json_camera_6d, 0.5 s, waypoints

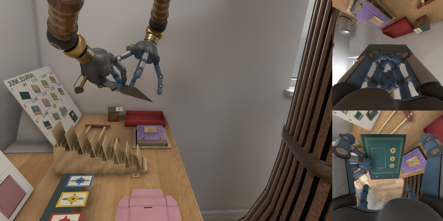R -133 -125 965, -35 92 -15, 90 38 21, 195, tips 0 -116 176, 116 0 175, 0 115 176, -115 0 176. L -183 -106 896, 42 40 81, -86 47 22, 3, tips 0 11 177, 11 1 177, 0 -11 178, -12 0 177. Base. Camera 434, 6 -95 -30
{"right": {"position": [-0.133, -0.125, 0.965], "rotation": [-0.253, 0.065, 0.965, 0.902, 0.377, 0.211], "gripper": 0.195, "thumb": [0.000, -0.116, 0.176], "index": [0.116, 0.000, 0.175], "middle": [0.000, 0.115, 0.176], "ring": [-0.115, 0.000, 0.176]}, "left": {"position": [-0.183, -0.106, 0.896], "rotation": [0.290, 0.789, -0.542, -0.858, 0.465, 0.219], "gripper": 0.003, "thumb": [0.000, 0.011, 0.177], "index": [0.011, 0.001, 0.177], "middle": [0.000, -0.011, 0.178], "ring": [-0.012, 0.000, 0.177]}, "base": [0.000, 0.000, 0.000]}

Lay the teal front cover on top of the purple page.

{"right": {"position": [-0.135, -0.128, 0.965], "rotation": [-0.256, 0.067, 0.964, 0.899, 0.384, 0.212], "gripper": 0.195, "thumb": [0.000, -0.116, 0.175], "index": [0.116, 0.000, 0.175], "middle": [0.000, 0.116, 0.175], "ring": [-0.115, 0.000, 0.175]}, "left": {"position": [-0.182, -0.105, 0.900], "rotation": [0.303, 0.790, -0.533, -0.855, 0.473, 0.214], "gripper": 0.000, "thumb": [0.000, -0.011, 0.162], "index": [-0.017, -0.005, 0.155], "middle": [0.011, 0.014, 0.160], "ring": [0.009, 0.013, 0.162]}, "base": [0.000, 0.000, 0.000]}
